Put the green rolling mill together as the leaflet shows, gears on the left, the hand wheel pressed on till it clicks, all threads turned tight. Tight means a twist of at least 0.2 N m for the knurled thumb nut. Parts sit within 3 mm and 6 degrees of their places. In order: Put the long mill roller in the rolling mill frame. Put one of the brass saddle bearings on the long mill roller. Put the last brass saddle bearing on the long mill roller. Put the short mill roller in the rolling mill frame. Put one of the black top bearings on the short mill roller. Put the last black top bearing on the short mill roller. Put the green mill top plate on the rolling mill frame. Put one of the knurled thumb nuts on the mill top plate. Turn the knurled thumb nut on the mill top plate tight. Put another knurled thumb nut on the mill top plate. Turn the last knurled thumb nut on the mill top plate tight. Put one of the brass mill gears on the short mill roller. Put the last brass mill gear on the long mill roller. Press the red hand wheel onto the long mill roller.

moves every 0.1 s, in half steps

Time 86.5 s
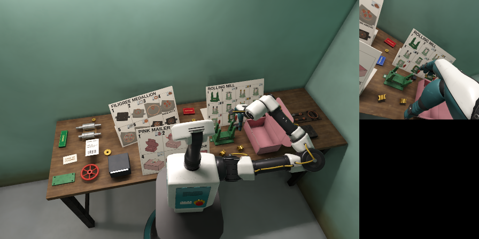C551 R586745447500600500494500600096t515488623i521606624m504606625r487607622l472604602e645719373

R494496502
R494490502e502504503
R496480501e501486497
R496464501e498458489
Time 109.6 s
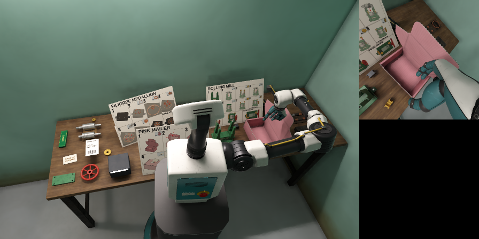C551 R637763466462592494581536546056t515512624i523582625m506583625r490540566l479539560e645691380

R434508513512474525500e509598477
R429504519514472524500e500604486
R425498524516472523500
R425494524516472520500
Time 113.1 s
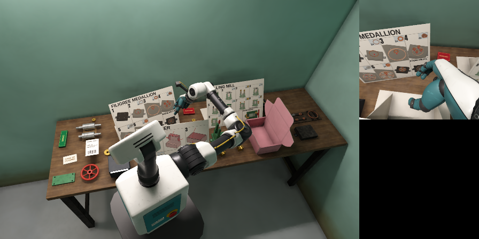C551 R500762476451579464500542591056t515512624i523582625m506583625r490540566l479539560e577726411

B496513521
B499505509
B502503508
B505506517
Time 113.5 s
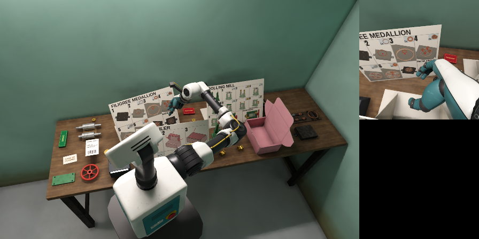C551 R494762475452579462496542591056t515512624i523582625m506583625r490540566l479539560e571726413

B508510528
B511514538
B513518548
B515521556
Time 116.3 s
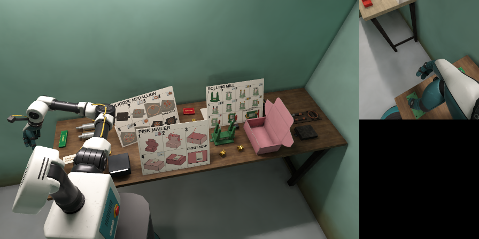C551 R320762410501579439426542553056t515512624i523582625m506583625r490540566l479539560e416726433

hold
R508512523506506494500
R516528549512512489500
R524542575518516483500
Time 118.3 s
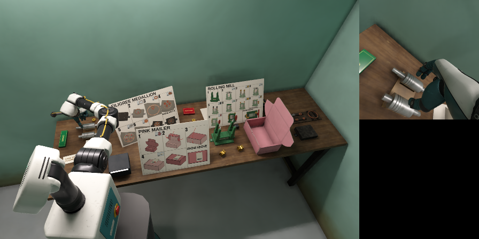C551 R354806485516598488484515598056t515512624i523582625m506583625r490540566l479539560e419730432

R532522541514510495500
R518512519
R507502507504502499500
hold
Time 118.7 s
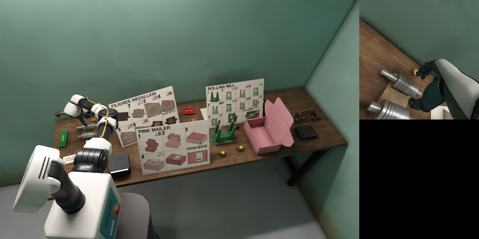C551 R357809490518598492487511599056t515512624i523582625m506583625r490540566l479539560e419732431

hold
hold
hold
R494518499500492500500
R490540500500486500500
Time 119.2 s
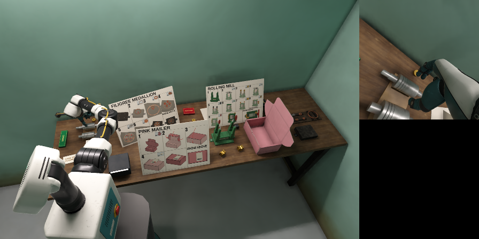C551 R357811490518598492484511598056t515512624i523582625m506583625r490540566l479539560e418733431

R491560497500488500500
R496562498500494500500
R501554497
R501540497
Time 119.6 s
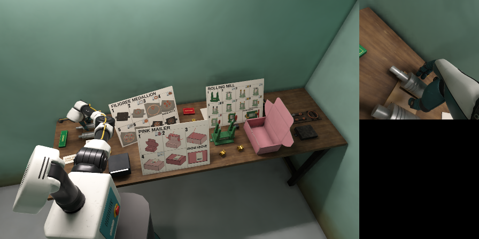C551 R356823490519598492480511597056t515512624i523582625m506583625r490540566l479539560e414741427

R501518497
hold
R501496497
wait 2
Rt500505500i500495500m500495500
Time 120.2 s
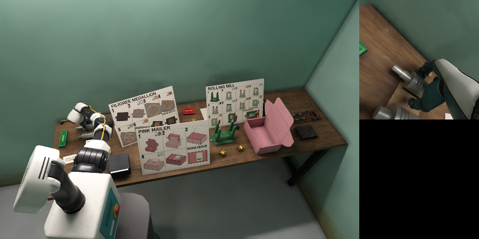C551 R356825490518598493480511597056t515512624i523582625m506583625r490540566l479539560e412742426

hold
Rt500505500i500495500
Rt500504500i500495500m500496500
Rt500504500i500495500m500496500
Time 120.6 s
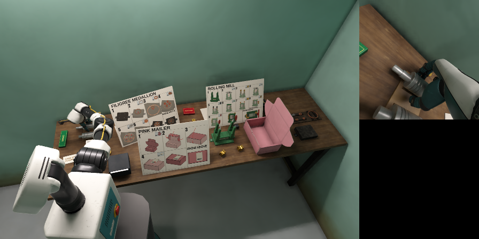C551 R355825490518598493480511597045t515517624i523577625m506578625r490540566l479539560e412742426

Rt500504500i500495500m500496500
Rt500504500i500501500m500496500
Rt500504500m500496500
Rt499500500i500499500m501500500
Rt501513497i500492499m500494498r500500498l500500499
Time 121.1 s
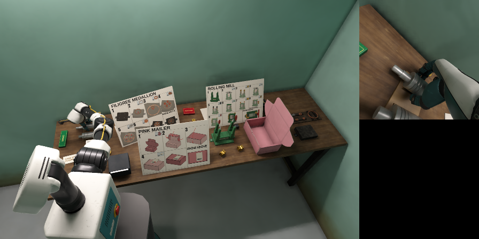C551 R355825490518598493480511597040t515520625i523576625m506574625r490540566l479539560e412742426

Rt502526492i499485497m500487496r500500497l501500497
Rt503535487i498481495m499482493
R502476496t503533488r500500497l501501497
R501440497t503533488i498481496m499480493r500500497l501500497
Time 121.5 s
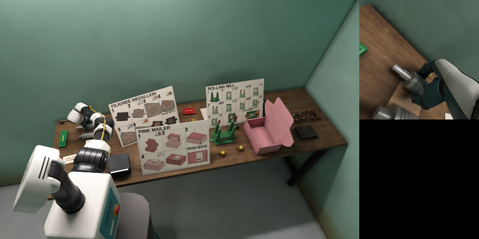C551 R356825490518598493480511597034t516524624i523573625m506574625r490540563l479539557e413742426

R499412496499506503500
R499402491498516504500i499482496r500500497l500500498
R502414484496528505500l500500498
R500438483494536506500
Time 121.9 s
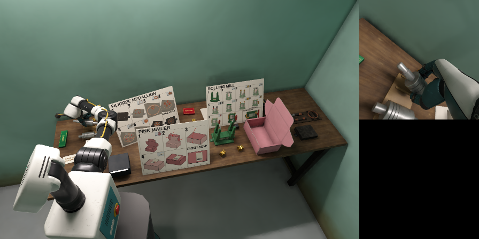C551 R356811489515598490489512599033t516524624i524571625m506573625r490540560l479539554e418734431

R499460481493540507500t502534487r500501497l500501498
R501472480492540506500
R501474480493540504500
R501472480494542506500t501532488i498487496m500480492r500501499l500501499
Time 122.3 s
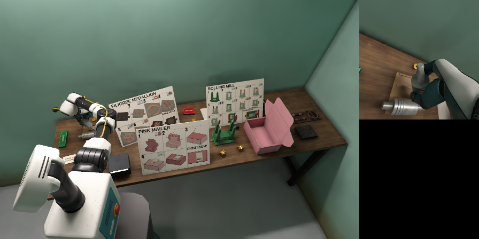C551 R355806485507598482515517597031t517525624i524569625m506574626r490541557l479540552e417732431

R502472477494542506500
R503472476494542506500
R503474476493542504500m499479491r499501499l500501499
R502474477493542504500
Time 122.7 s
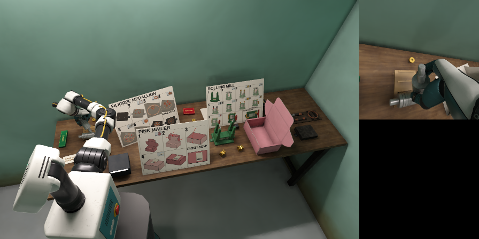C551 R355802481498597478541521589031t516526624i524568625m507574626r490542557l478541551e416732431

R502474477493540504500
R502474477493540504500
R503474476493540504500
R502474477493542504500t501528489i499493498m499477491r500501500
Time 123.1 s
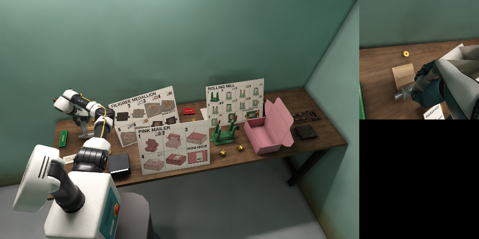C551 R354799477488596475562527574027t517528623i524565624m506574626r490542556l478542551e414731431

R502474477493542504500
R502474477493540504500
R502474477493540504500
R502474477492540503500
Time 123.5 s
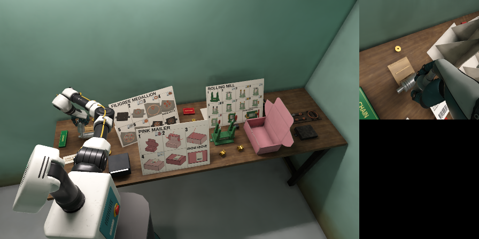C551 R354796473478595476579532553026t517528623i524565624m505574626r490543556l478542550e414730432

R500474478492542503500
R502474477492542503500
R500474476493542504500
R499474477493540504500
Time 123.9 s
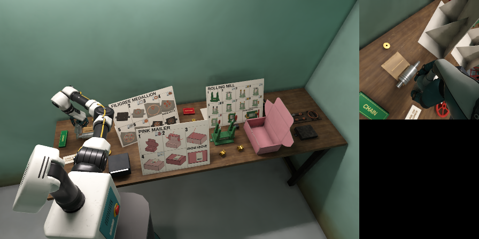C551 R353793470469593480589536527026t517528623i524565624m505574626r490543556l478542550e414729432

R499474477492540503500
R499476477492540503500t499527489m500476490
R499476477492540503500
R497476478492540503500
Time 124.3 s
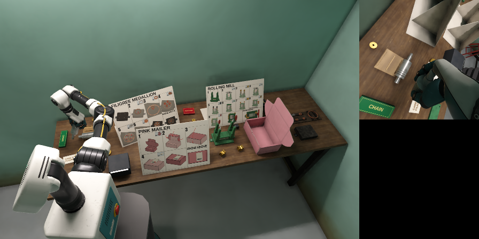C551 R352790466462591485592538501026t516528623i524565624m505574626r490543556l478542550e414728432

R497474478491542501500
R495472479491542501500
R494472477489542502500
R494472477491540501500
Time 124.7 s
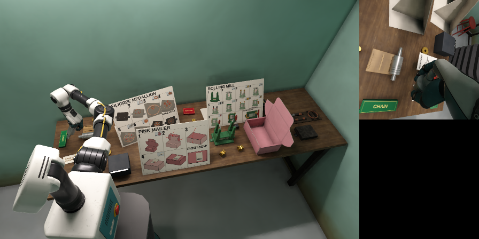C551 R350786463458590492588538473026t516528623i524565624m505574626r490543556l478542550e414728433

R494474477490540500500
R494472477490540500500
R492472477488540501500
R490472478490540500500
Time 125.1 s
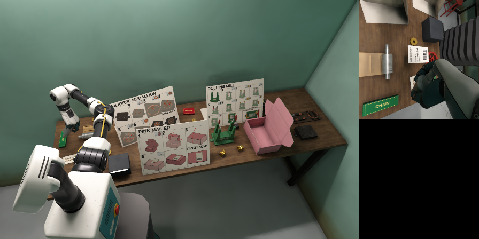C551 R348783459457590498578536448026t516528623i524565624m505574626r490543556l478542550e414727433

R488472479489540498500
R488472479489540498500
R489472481489540498500
R488470482489540498500t498527490i499494499m501476489
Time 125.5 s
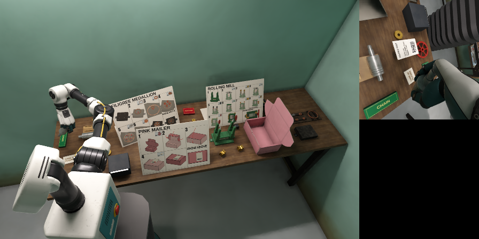C551 R346780456459591503561530427026t516528623i524565624m505574626r490543556l478542550e414727433

R488470482488540496500
R488470482488540496500
R489472483488536496500
R490474485489530495500
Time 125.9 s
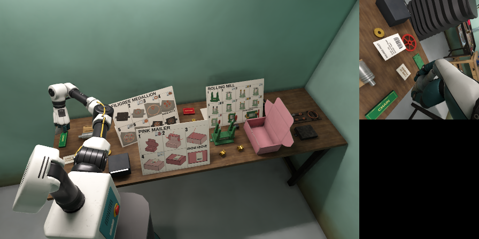C551 R343776454464593506541522411026t515528624i524564624m508574625r490543556l478542550e413727433

R492478488492522498500
hold
hold
R504490495
hold
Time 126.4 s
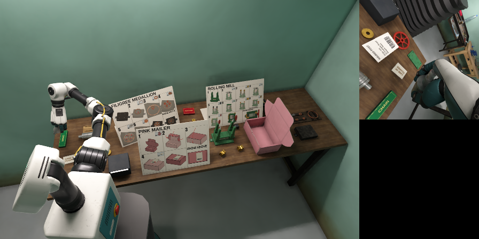C551 R341774452466594506532518407026t515528624i524564624m508574625r490543556l478542550e412727433

Rt500528488i498495498
B498500500
B495499500
B492498500
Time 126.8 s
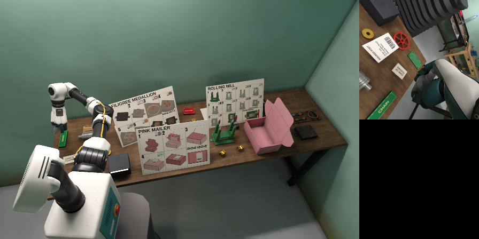C551 R342774452466594506533518407026t516528623i523565624m508574625r490543556l478542550e413727433

B488497500
B484496500
B481496500
B478495500
